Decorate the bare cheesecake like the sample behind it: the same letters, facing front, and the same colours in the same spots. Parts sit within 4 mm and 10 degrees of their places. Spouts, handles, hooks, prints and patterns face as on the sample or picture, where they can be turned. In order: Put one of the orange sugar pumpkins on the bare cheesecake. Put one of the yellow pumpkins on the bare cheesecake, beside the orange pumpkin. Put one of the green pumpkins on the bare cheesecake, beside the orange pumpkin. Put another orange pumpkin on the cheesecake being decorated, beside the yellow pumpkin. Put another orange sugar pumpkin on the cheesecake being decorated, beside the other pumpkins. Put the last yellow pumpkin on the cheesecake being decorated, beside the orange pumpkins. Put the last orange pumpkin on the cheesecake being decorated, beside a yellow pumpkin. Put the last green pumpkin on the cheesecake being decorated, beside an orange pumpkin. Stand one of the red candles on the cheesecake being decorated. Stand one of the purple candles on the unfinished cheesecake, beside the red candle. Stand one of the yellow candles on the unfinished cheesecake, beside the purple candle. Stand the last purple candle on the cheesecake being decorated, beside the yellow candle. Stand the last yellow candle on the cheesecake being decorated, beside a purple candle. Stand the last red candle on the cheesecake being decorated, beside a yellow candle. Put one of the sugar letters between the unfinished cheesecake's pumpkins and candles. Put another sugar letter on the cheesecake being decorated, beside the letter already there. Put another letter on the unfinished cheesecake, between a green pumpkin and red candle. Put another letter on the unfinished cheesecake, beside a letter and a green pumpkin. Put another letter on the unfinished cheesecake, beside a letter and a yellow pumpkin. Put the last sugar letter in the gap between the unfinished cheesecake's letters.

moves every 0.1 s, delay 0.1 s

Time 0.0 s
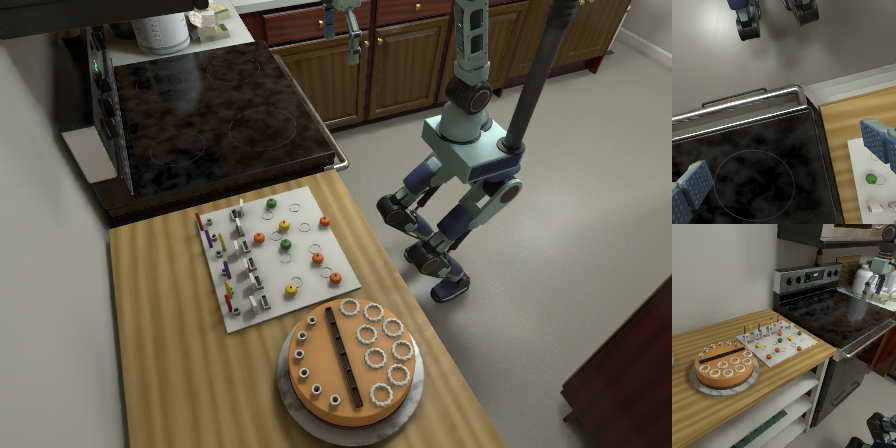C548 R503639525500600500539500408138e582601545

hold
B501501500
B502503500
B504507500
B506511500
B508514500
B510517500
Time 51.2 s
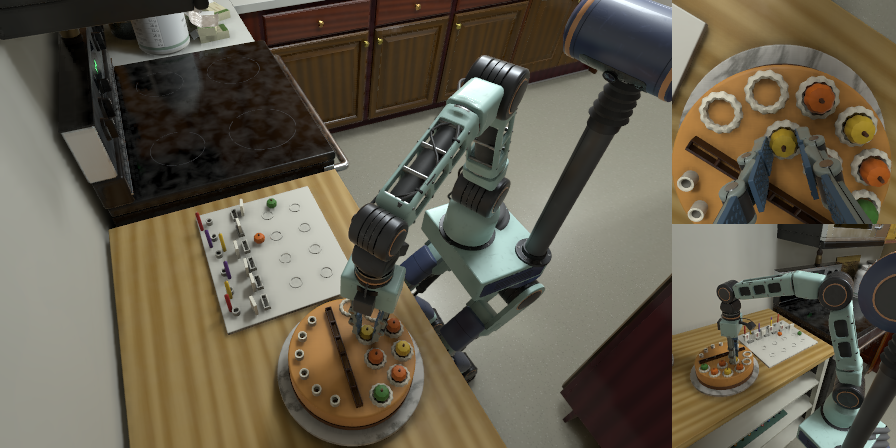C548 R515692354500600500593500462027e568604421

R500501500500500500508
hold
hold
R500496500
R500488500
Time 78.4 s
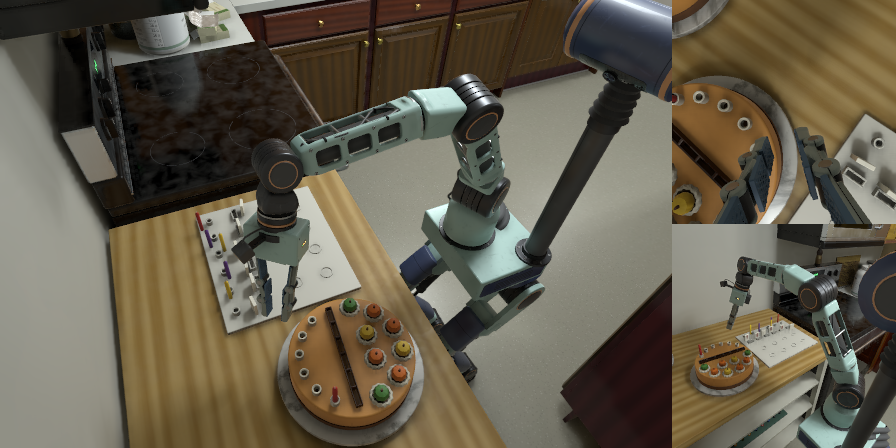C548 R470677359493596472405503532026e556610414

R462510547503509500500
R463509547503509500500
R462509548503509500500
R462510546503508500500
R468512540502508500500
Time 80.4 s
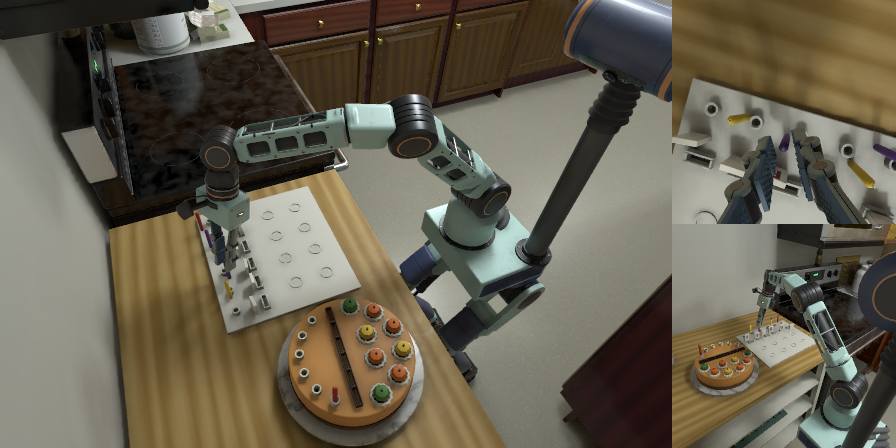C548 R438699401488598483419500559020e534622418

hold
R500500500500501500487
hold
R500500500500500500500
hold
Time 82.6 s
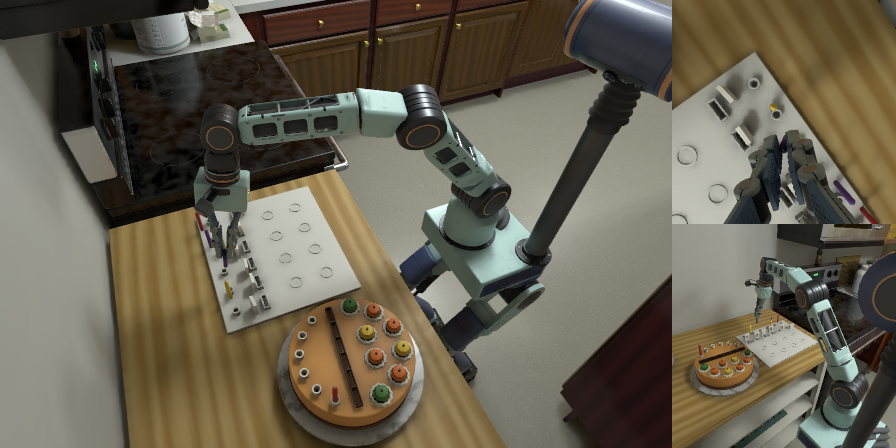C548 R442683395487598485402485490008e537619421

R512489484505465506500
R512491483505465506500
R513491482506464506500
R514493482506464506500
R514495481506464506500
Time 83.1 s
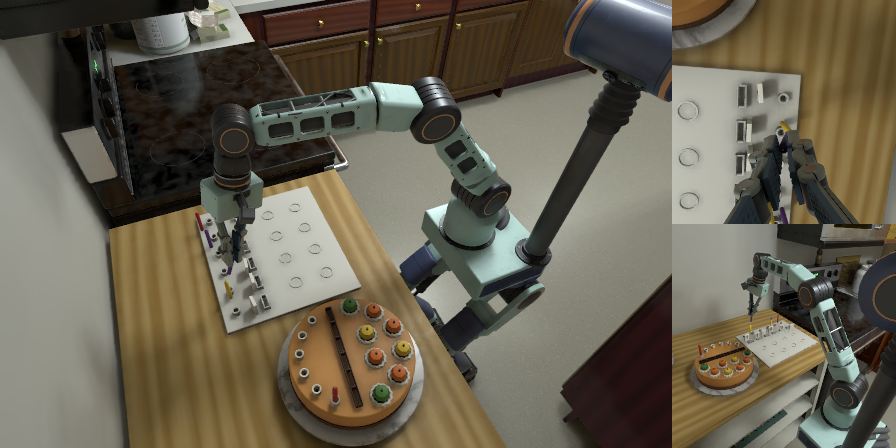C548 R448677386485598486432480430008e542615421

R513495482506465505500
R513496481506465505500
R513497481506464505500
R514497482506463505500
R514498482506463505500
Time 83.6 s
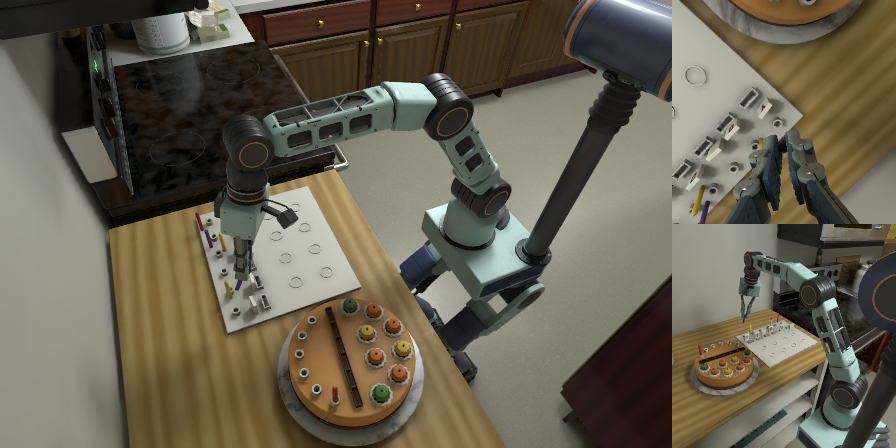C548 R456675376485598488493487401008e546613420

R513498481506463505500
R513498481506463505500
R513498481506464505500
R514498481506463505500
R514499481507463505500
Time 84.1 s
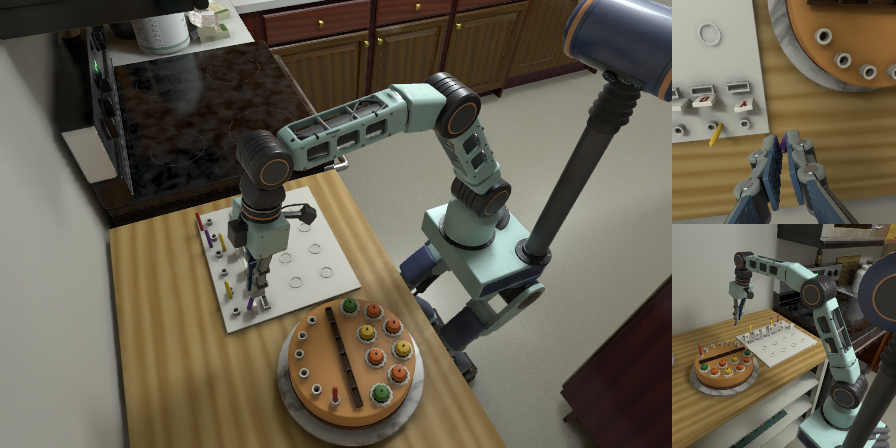C548 R463674366484598488560500420008e549612420

R514500482507463505500
R514499481507463504500e505500494
R514499482507464504500
R514499481507463504500
R514499481507463504500
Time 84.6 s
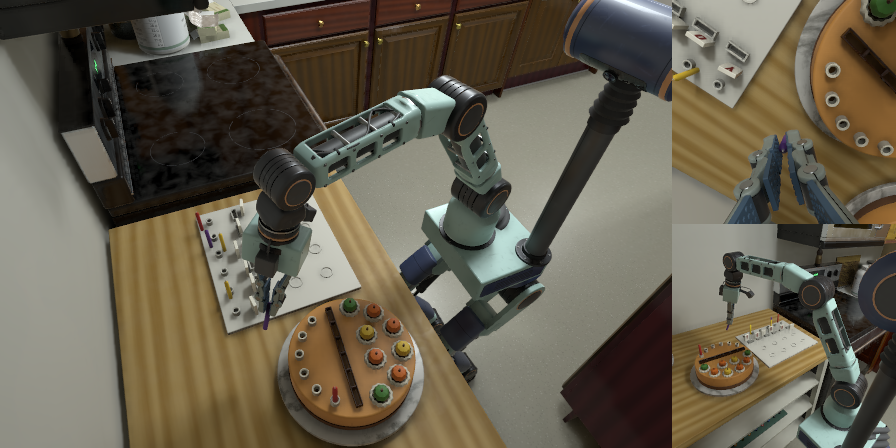C548 R470673355483598490596514478008e551611417

R513499481506465504500
R514499480506464504500
R514498482507464504500
R514499482507464504500
R514499481507464504500
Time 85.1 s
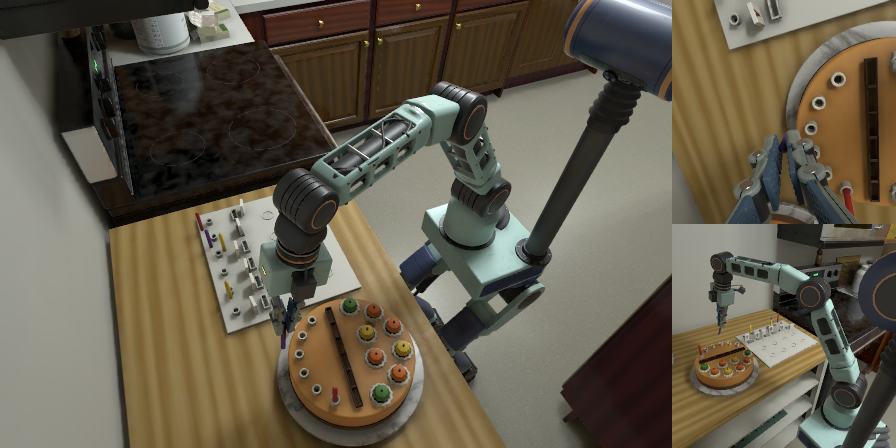C548 R478672345482598491587520545008e551612414

R513499481507465504500
R513499481507465504500
R514499481507464503500
R514500481508464503500
R513502481508463503500
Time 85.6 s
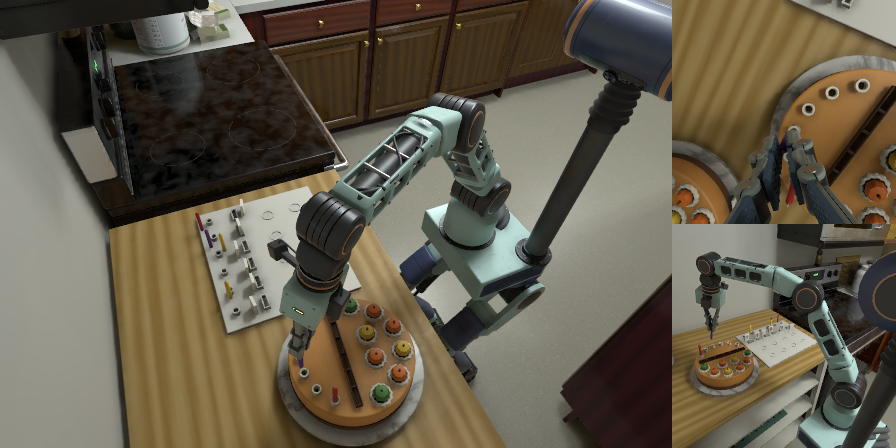C548 R485672335481598493538514591008e550614410

R513504482508463503500
R512507484507464503500
R509511488505471502500
R504512494504480502500
R501508498502490501500
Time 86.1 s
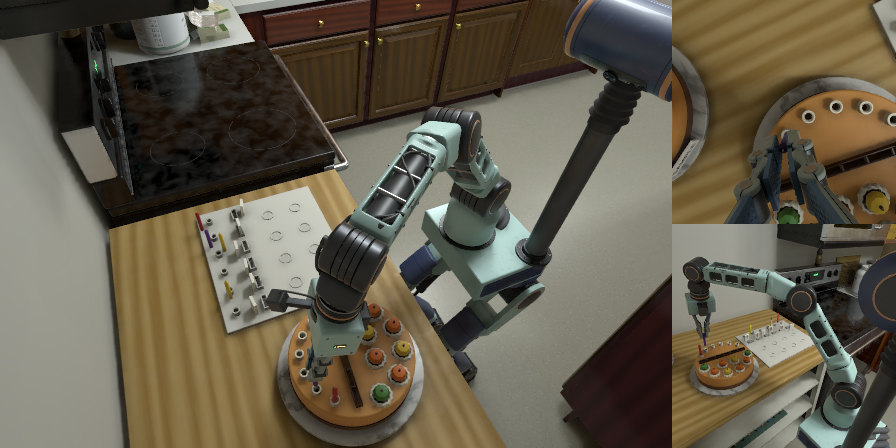C548 R491676326480598494477501597008e549617406

hold
hold
hold
R500503500500500500500
R500507501
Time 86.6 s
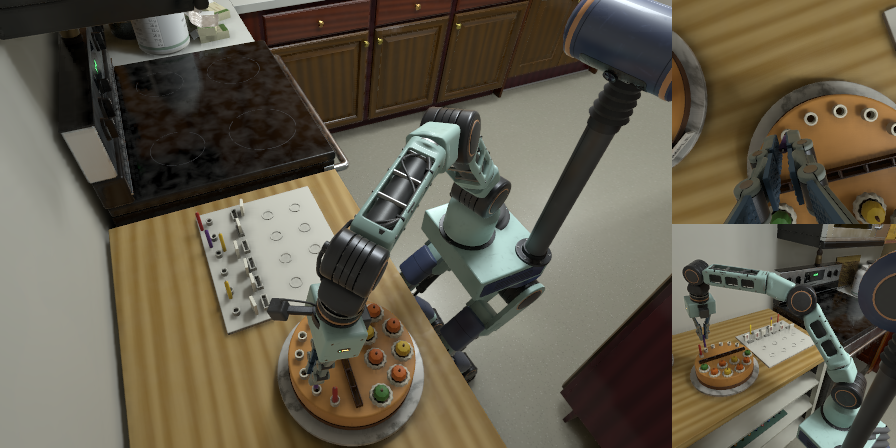C548 R491677326480598494472500596008e549617406

R500509500
R500508500
R500508500
R500508500
R500508501
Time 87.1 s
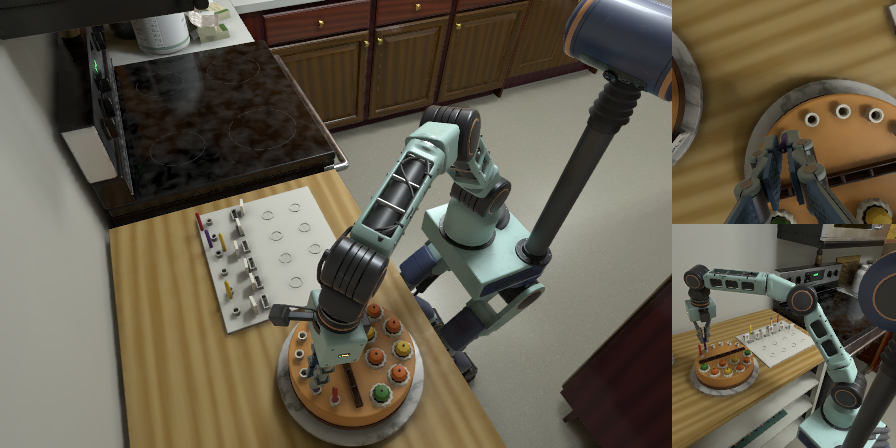C548 R491681326480598494472500596008e549617406

R500508501
R500506501
hold
hold
R500500500500500500500
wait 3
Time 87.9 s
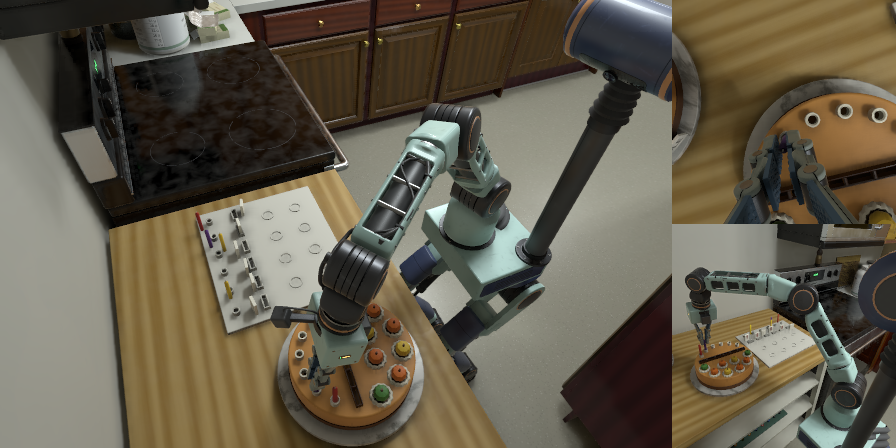C548 R491683326480598493472501596008e549617407

R500500500500500500510
hold
hold
hold
R500498500
R500492500501500500500
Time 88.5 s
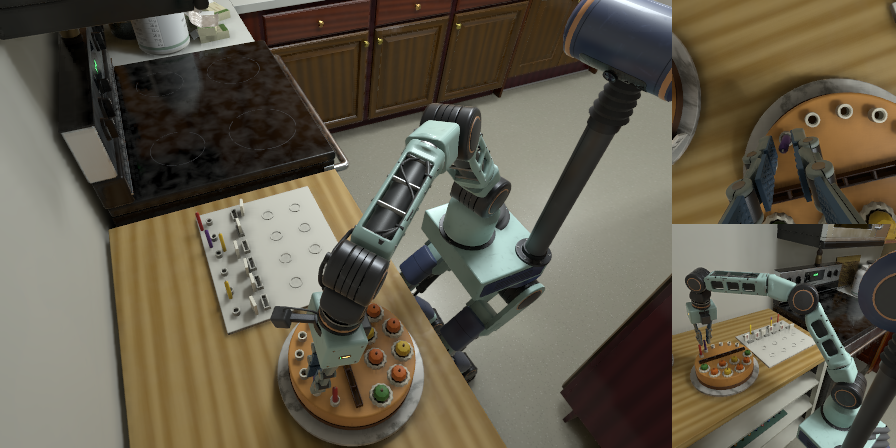C548 R491683326480598493472501596019e549616407

R499484501501501500508
R497476503501503500500
R491476511500505501500
R480487523500508502500
R469497536501510503500
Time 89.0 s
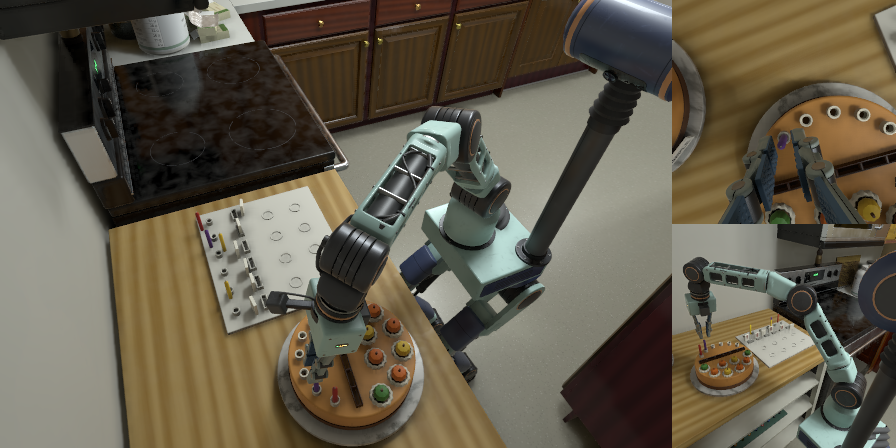C548 R490674328479598495476500597019e549617407

R463506543501511503500
R460511548501511503500
R458512550500511503500
R459512548500511503500
R459512548501511504500
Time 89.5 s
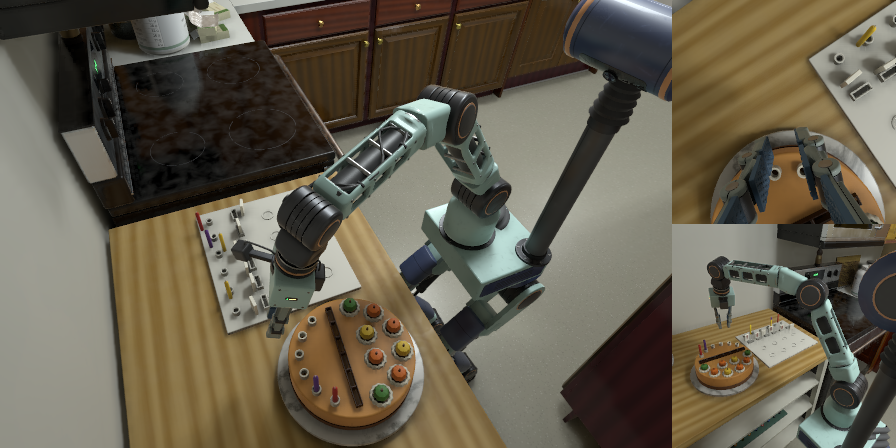C548 R470677352474596501496498600027e547613417

R460511547500511504500
R459511549500511504500
R462512545500510504500
R468517538500511505500
R476518529500510505500
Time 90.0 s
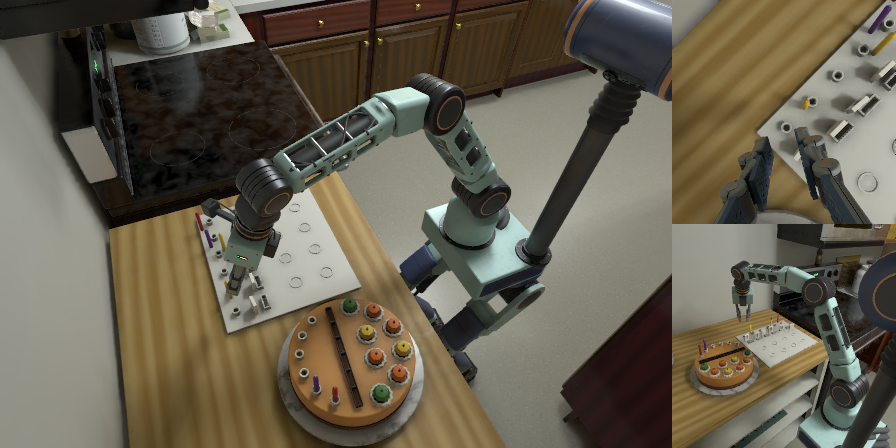C548 R449683378468595507516498599027e542614424

R487516515500507503500
R495512505500505502500
R499506501
hold
hold
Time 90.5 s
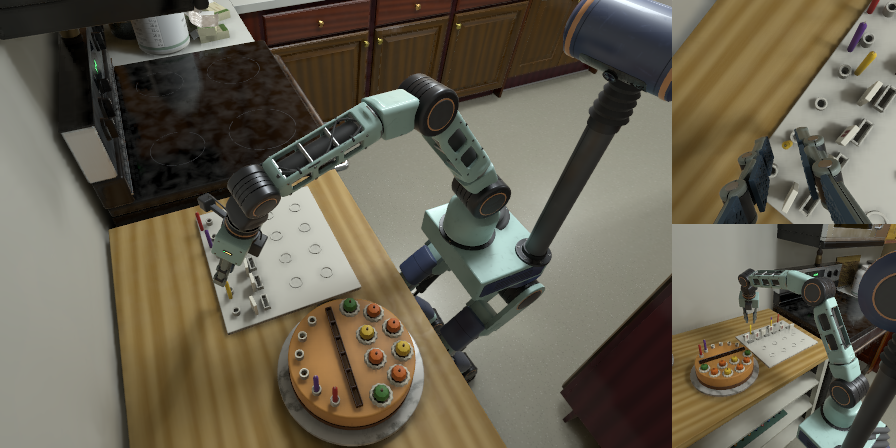C548 R442691386464593511529500596027e541615425

hold
R500506499500500500494
R500511499
R499517499
R500518500
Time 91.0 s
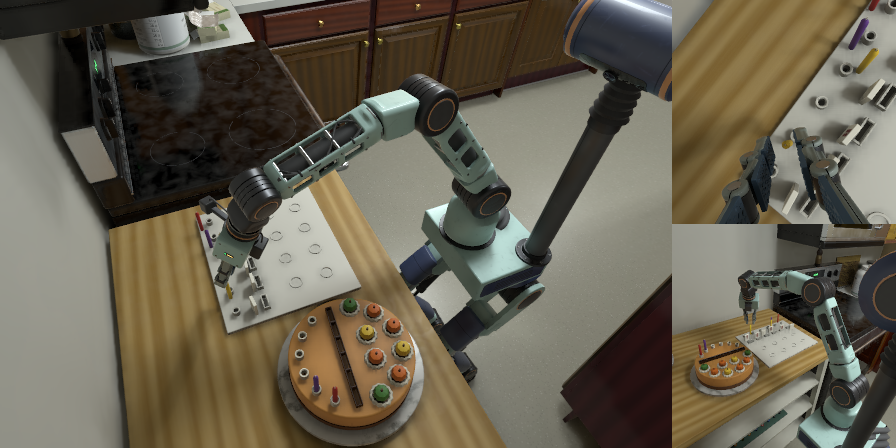C548 R442693386464593511529500596021e540615425

R500516500
R500512500
R500507500
hold
hold
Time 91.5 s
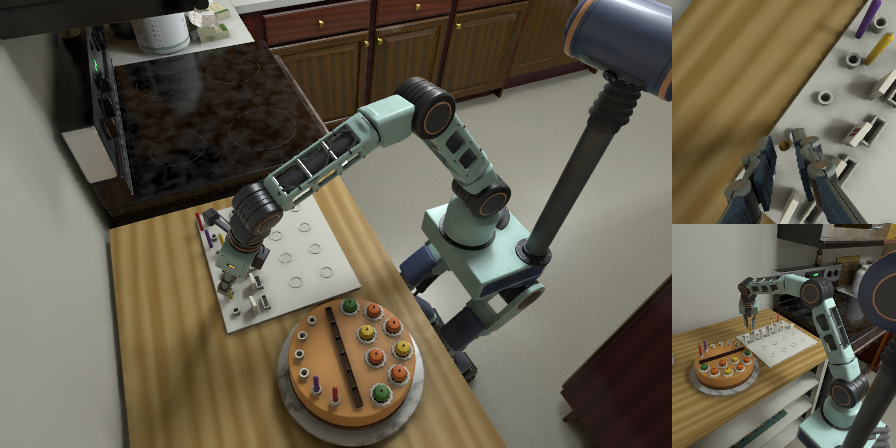C548 R442700386464593511528500596021e539616424

R500500500500500500487
hold
hold
hold
hold
R500500500500500500497
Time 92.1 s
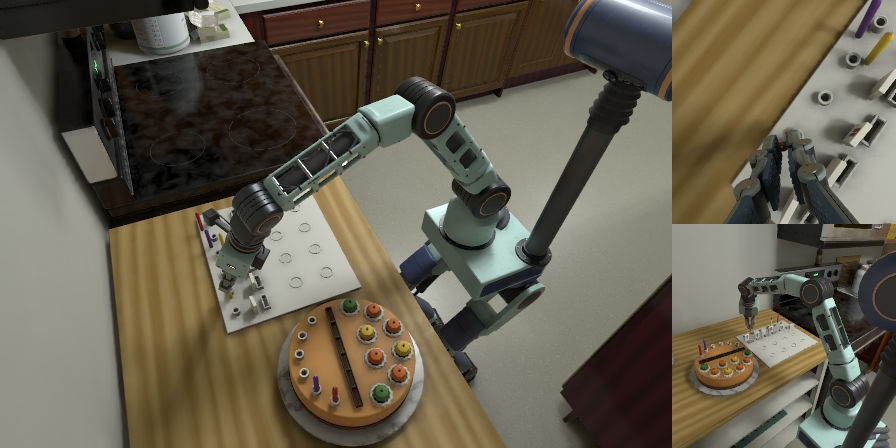C548 R442700386464593511528500596009e539616424

hold
hold
R500492500
R501483499
R505472495
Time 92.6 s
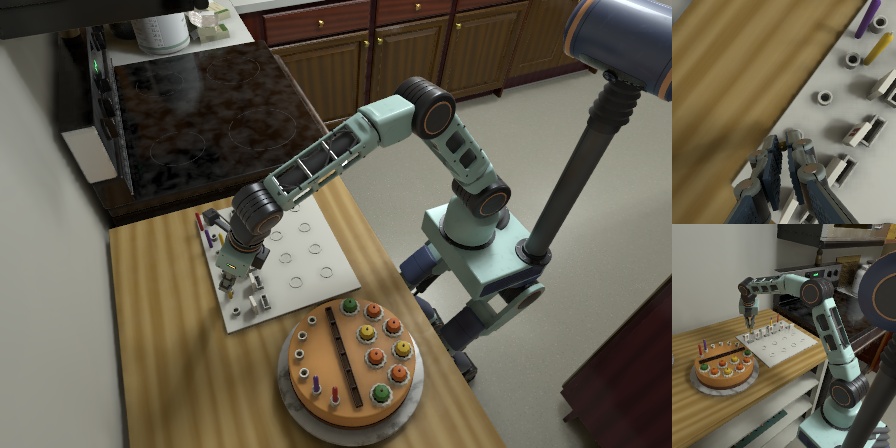C548 R441699386464593511528500596008e539616424

R511466487
R523467472500499500500
R534474460
R539482455501499500500
R540486454
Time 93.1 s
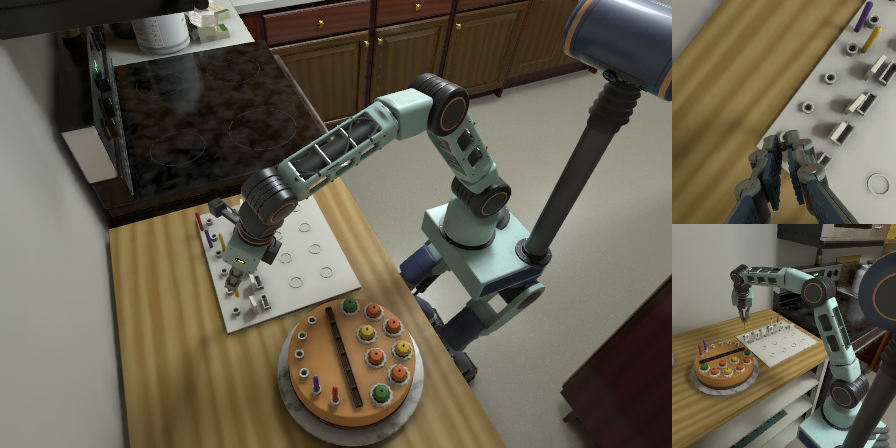C548 R451683374464593510528500596008e545613422

R541488453500499500500
R541487453500498500500
R541487452
R539489454500499499500
R535495459
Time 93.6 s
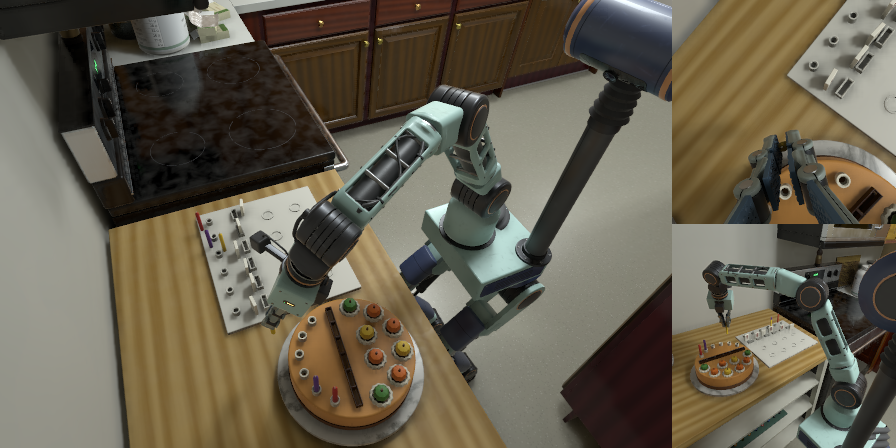C548 R473676349463592510525500597008e552613412

R529500467500499500500
R518507479
R508510490
R501508498
R500503500499499499500
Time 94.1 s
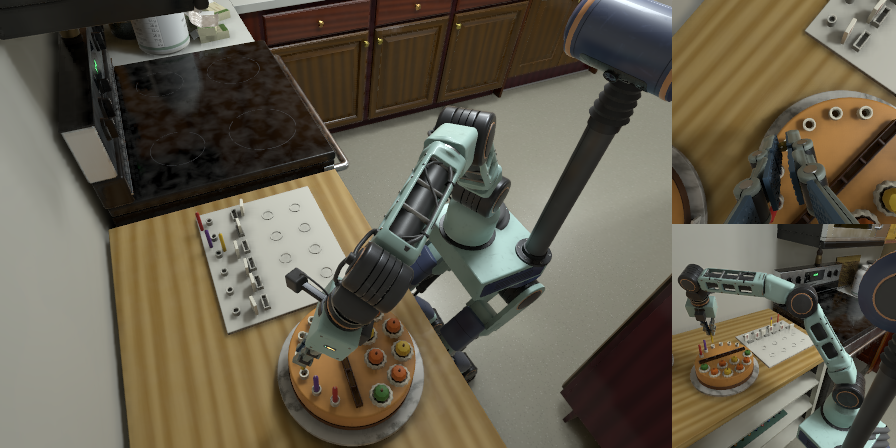C548 R486676333463592510524500597008e554616403

hold
hold
R500503500
R499507501
R499508501
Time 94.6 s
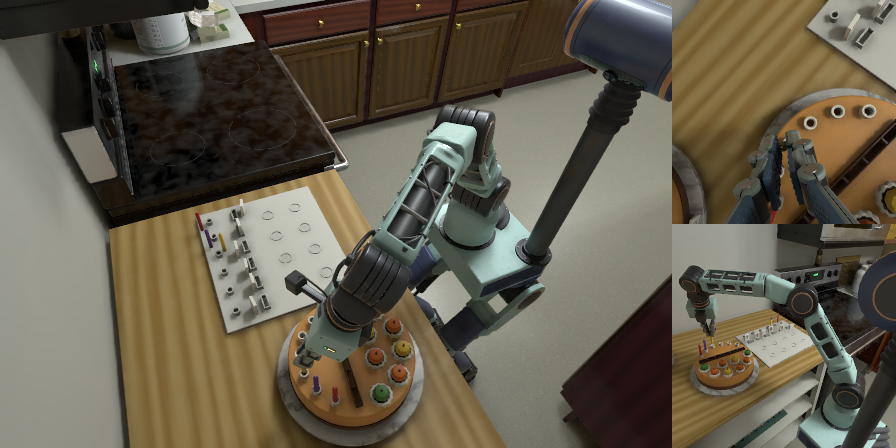C548 R486678333464593508523500597008e554616404

R500508500
R500508500
R500508500
R500508501
R500508501
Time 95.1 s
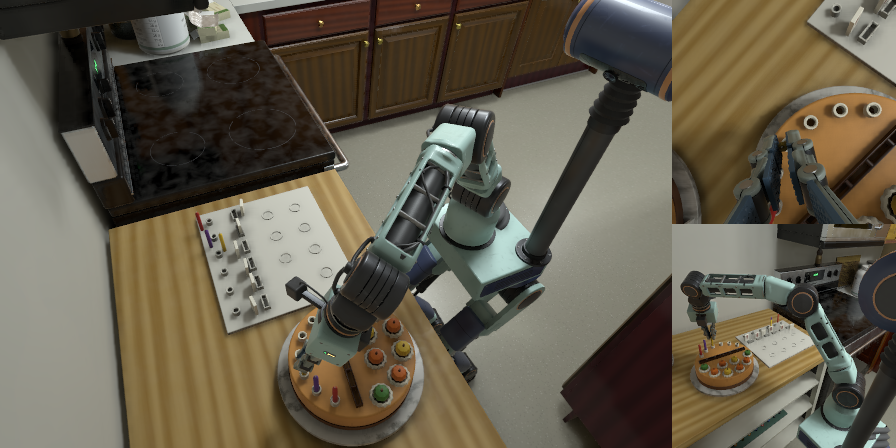C548 R486682333464593508523500597008e554616404

R500506501
hold
hold
R500500500500500500500
hold
hold
hold
R500500500500500500510
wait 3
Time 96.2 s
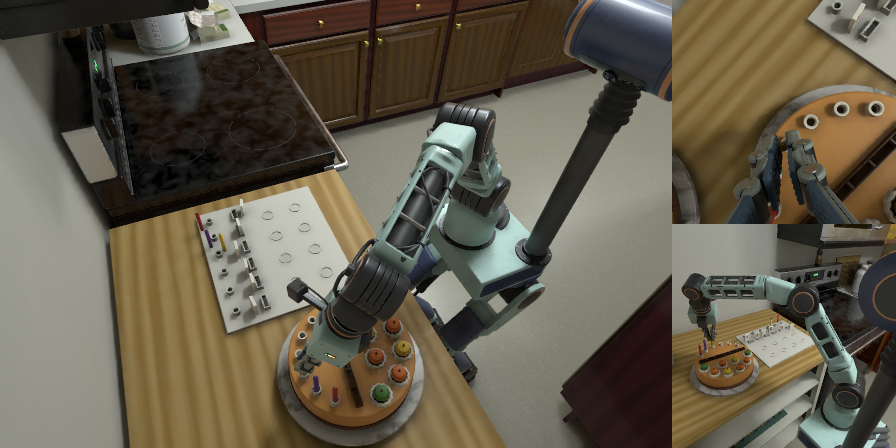C548 R486683333463593508523501597008e554615405

hold
hold
hold
hold
R500498500
R500491500501500500500
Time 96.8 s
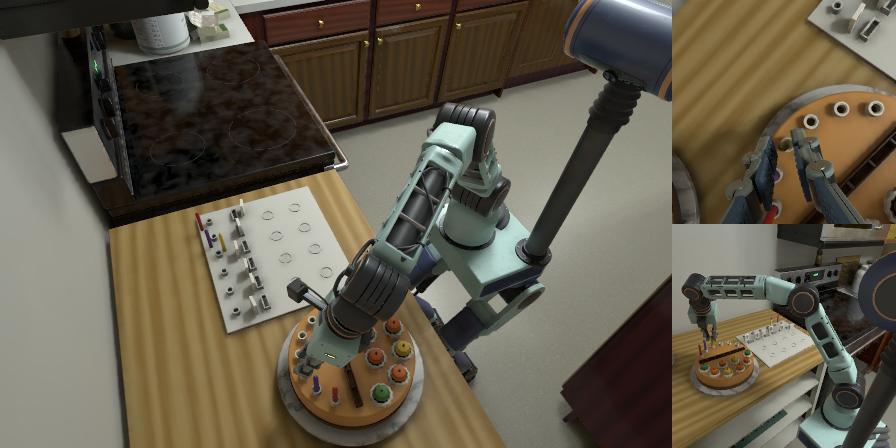C548 R486683333463593508523501597019e554615405

R499483502501501500508
R497475504
R491474512500502500500
R481483526500503500500
R471496540500503500500
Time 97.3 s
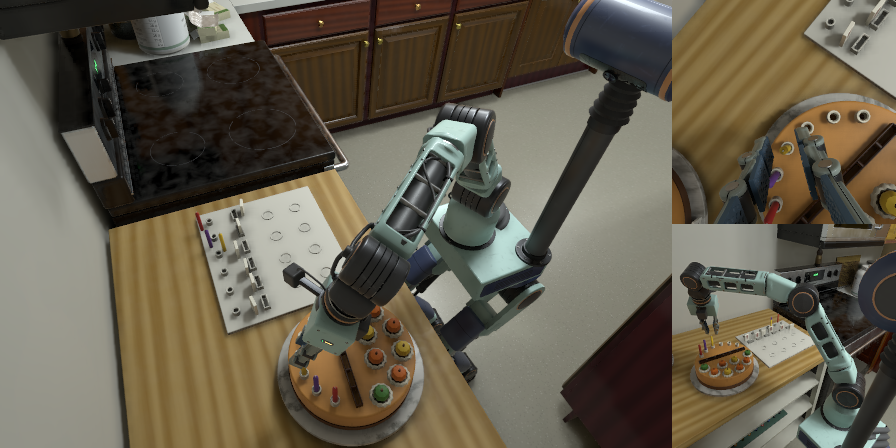C548 R484674336463593509525500597027e554615405

R465504549500503500500
R464508552500503500500
R463509552500503500500
R462508552500504500500
R461509554500504500500
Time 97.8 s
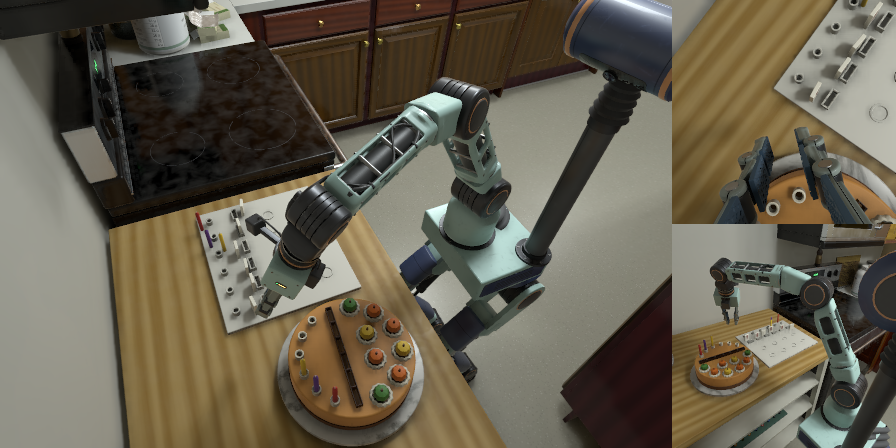C548 R467675361464593511530500595027e552611418

R462509553500503500500
R463508552500503500500
R462509553501503500500
R462509553501503501500
R462509553500504501500
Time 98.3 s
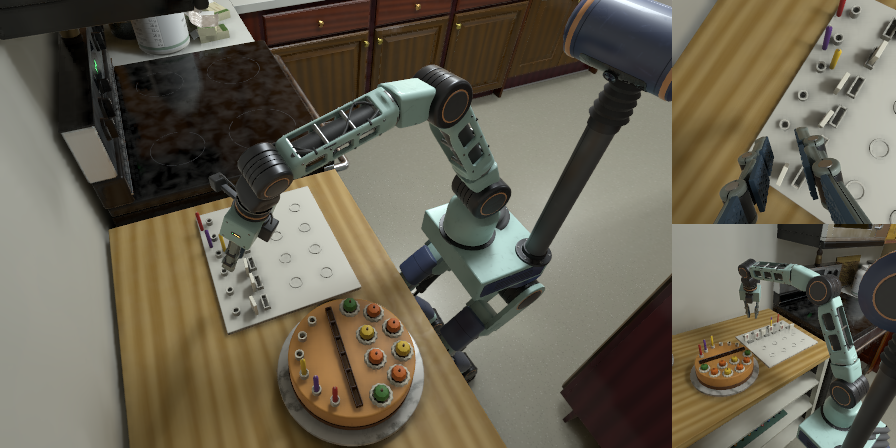C548 R446680390466593514537500593027e545611427

R462508553500504501500
R464510550500503500500
R469513543500503500500
R478516531500503501500
R487516518501503501500
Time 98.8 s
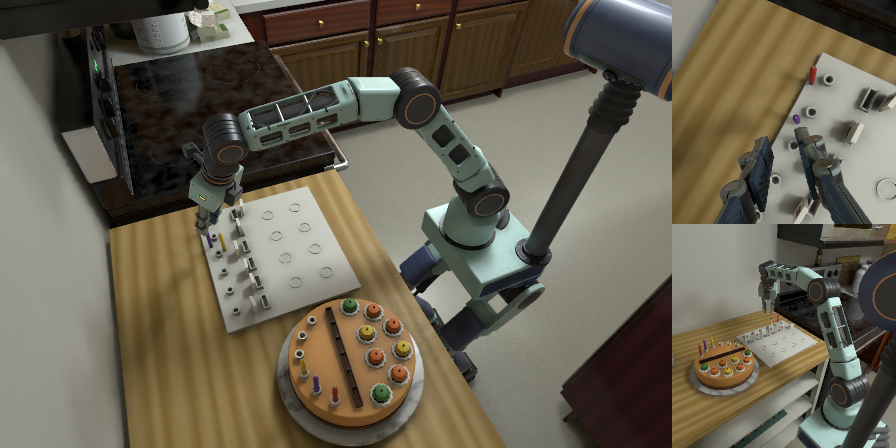C548 R427685418467593515542500591027e534617434

R495512507
hold
R500501500
hold
hold
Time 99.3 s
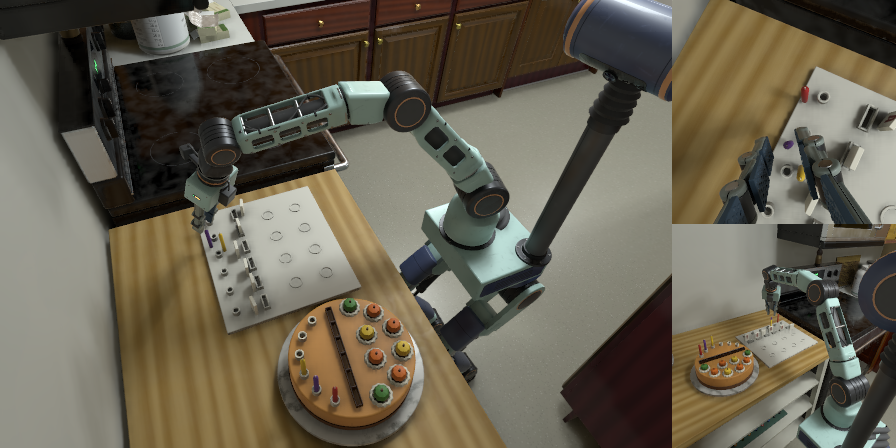C548 R424690422467593517545500589027e531619435

R501506500500500500494
R501511500
R500516501
R500518500
R500516500
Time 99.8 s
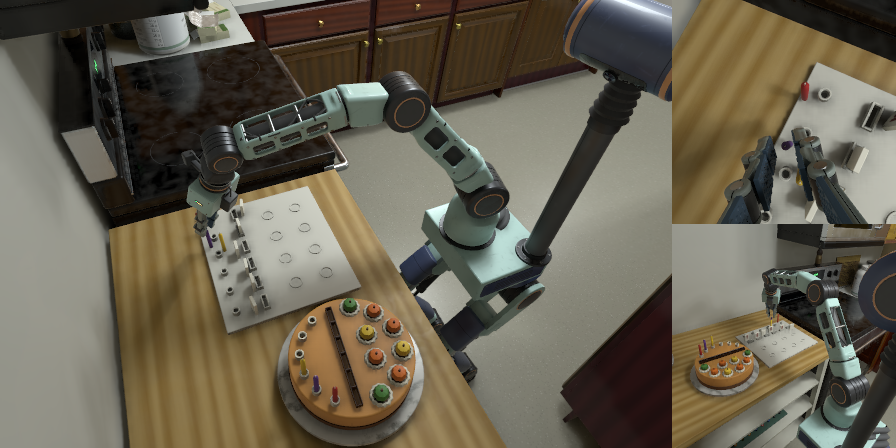C548 R424696423467593517545500589021e531620435

R500512500
R501507500
hold
hold
R500499500500500500487
hold
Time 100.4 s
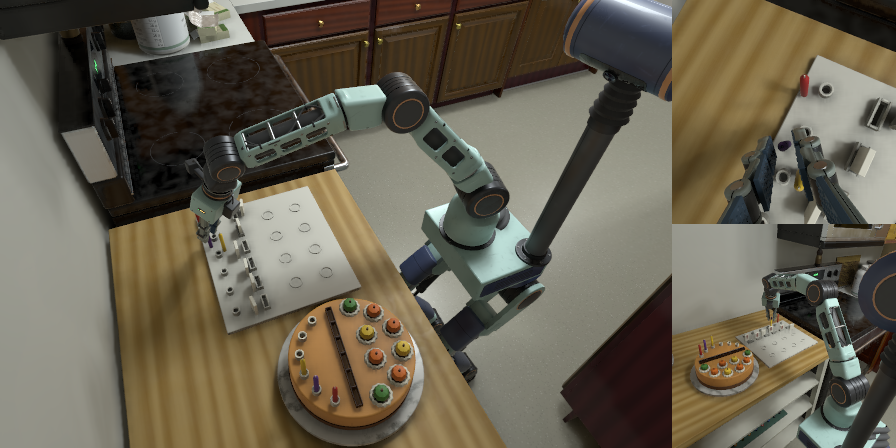C548 R424700423467593517545500589021e530620435

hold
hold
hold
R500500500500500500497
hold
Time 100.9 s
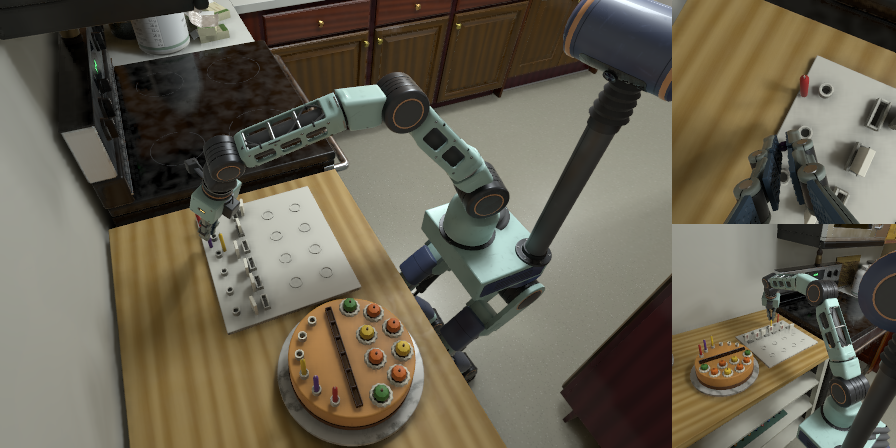C548 R424700423467593517545500589009e530620435

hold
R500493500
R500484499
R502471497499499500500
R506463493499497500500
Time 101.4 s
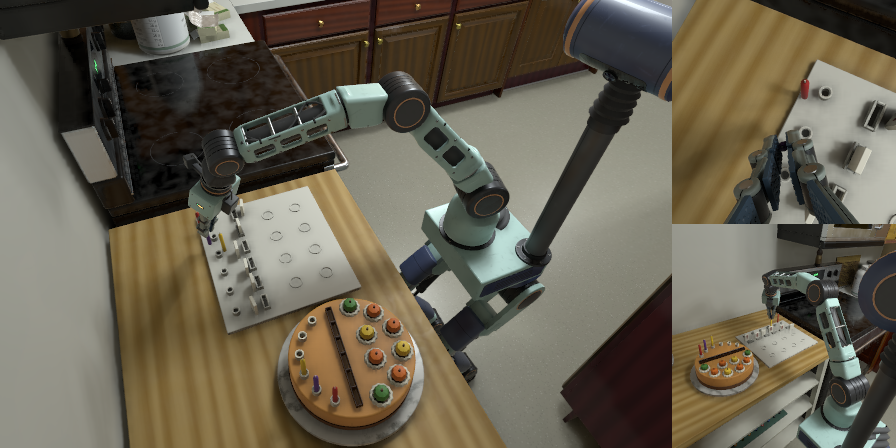C548 R424695422467593517544500590009e531620435

R512461485500496500504
R518464475501495500500
R526471465501494499500
R533477457500494499500
R536483453500494500500
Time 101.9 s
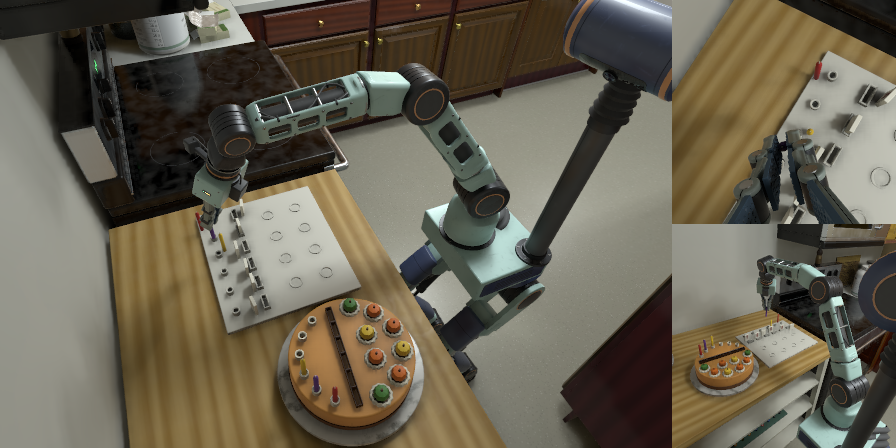C548 R433677409465593514536500593009e538614433

R537489451500494500500
R538494450500494499500
R538497451500494499500
R538499450499494499500
R537499450499495499500
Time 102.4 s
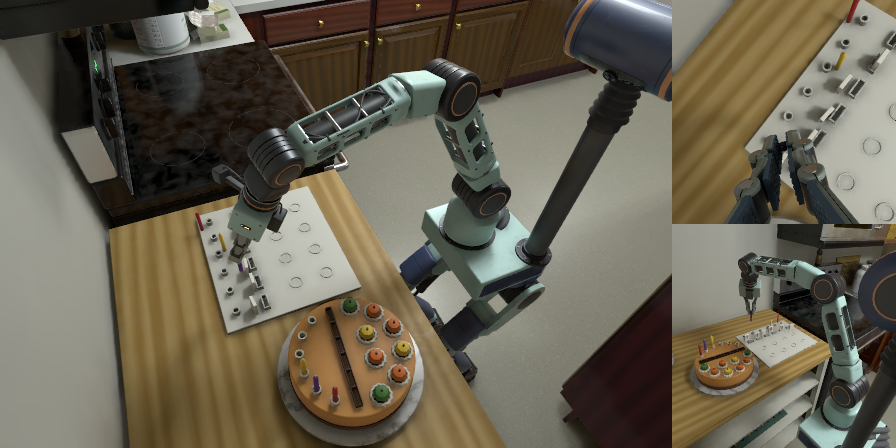C548 R454672382464593510525500597009e550609428

R537500450500494499500
R538500449500494500500
R538500452500494500500
R537500452499494500500
R532505457500494500500
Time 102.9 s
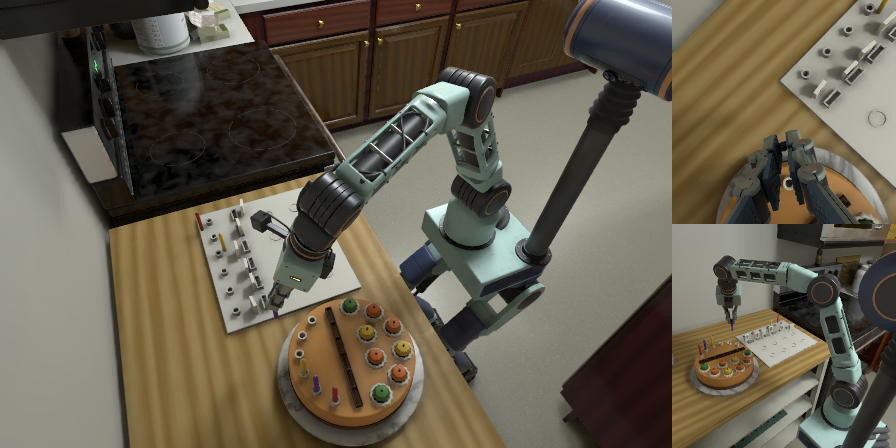C548 R474672355463593506515500599009e555608420

R525510466500494500500
R514512480499496500500
R507512492499497500500
R502507498
R500502500
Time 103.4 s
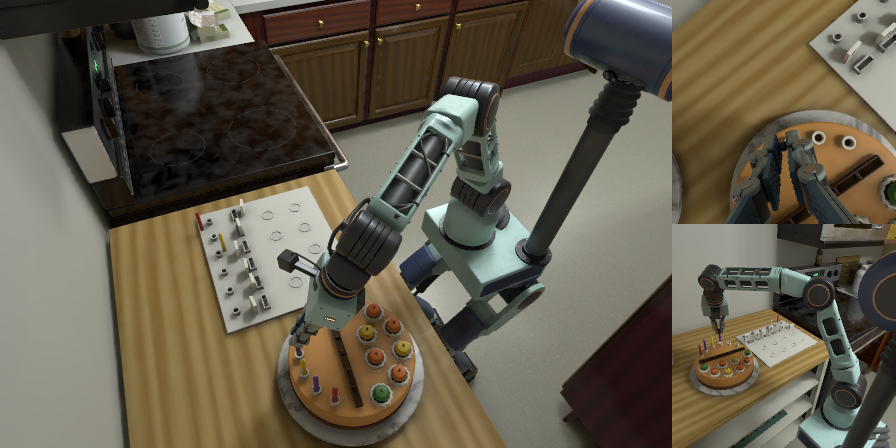C548 R484677343462593502507500600009e557609415

hold
hold
R500504501
R500507501
R500508501
R500508501
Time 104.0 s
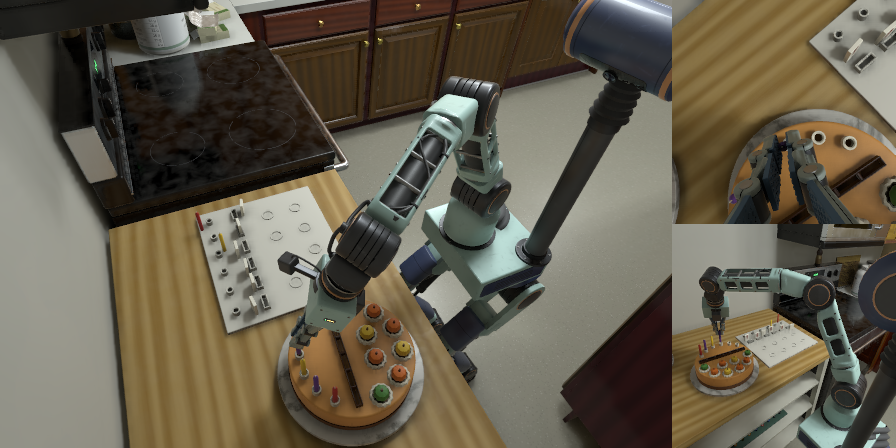C548 R483679343462593502506501600009e557609416

R500508500
R500508500
R500509500
R500509500
hold
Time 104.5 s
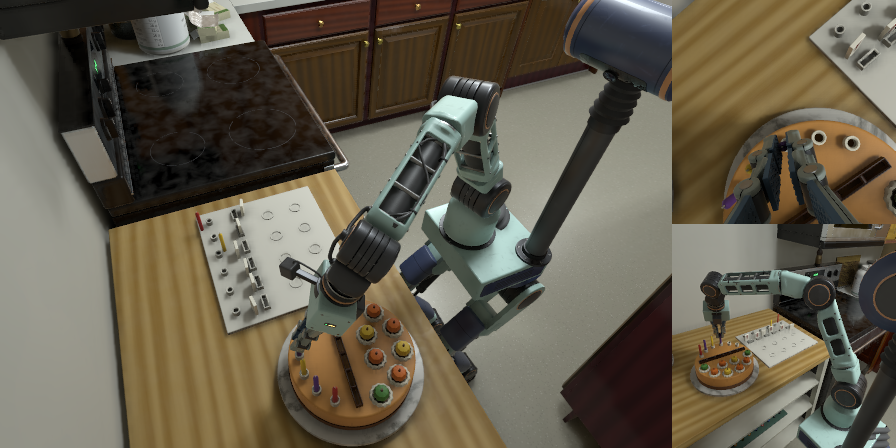C548 R484682343462593502507501600009e557609416

R500504500
hold
hold
R500500500500500500500
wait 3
R500500500500500500510
hold
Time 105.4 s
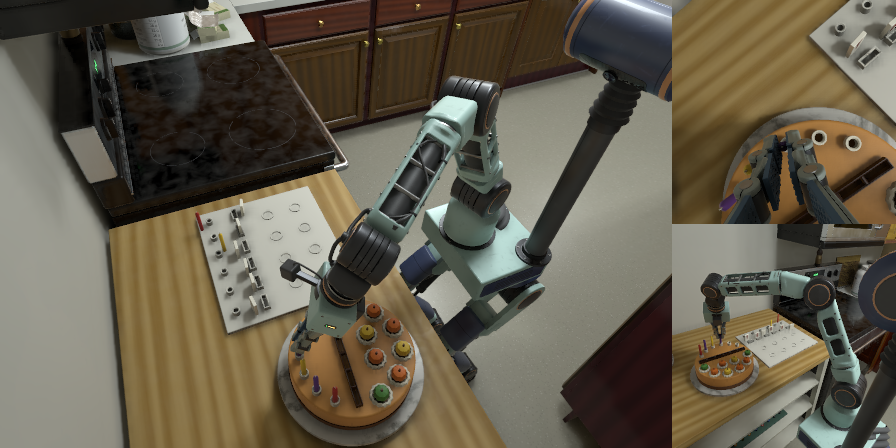C548 R484683343462592502507501600009e557609416

hold
hold
R500498500
R500492500501500499500
R499483501501500499508
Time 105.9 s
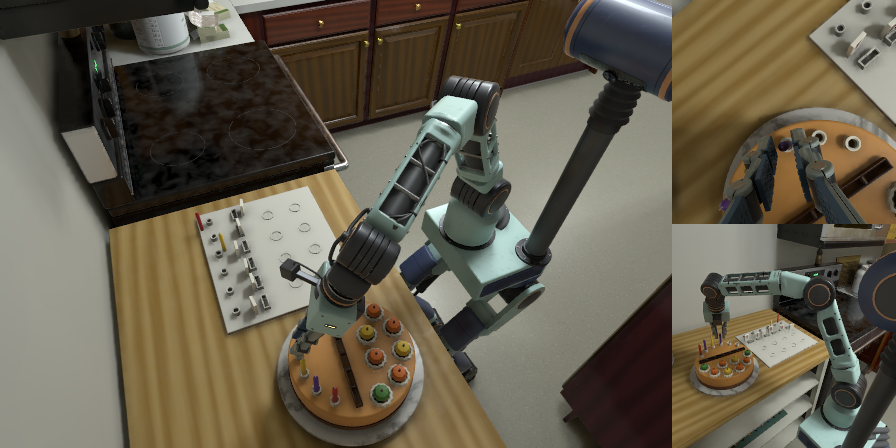C548 R484683343462593502507500600019e557609416

R498475503500501499500
R493474512499503499500
R482484526499505498500
R472497539499507497500
R466505548499507497500
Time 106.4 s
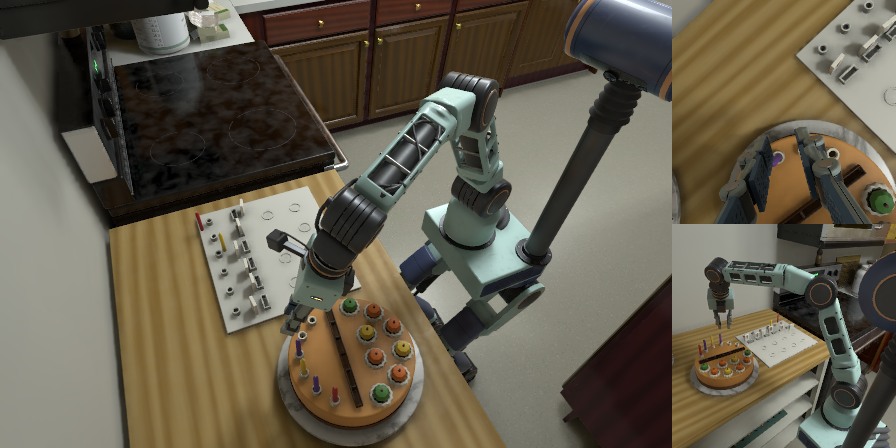C548 R478673351465594503512501599027e556609418

R464509553499507497500
R464510554499507497500
R464510553499506497500
R463510554499506497500
R464510552500507497500
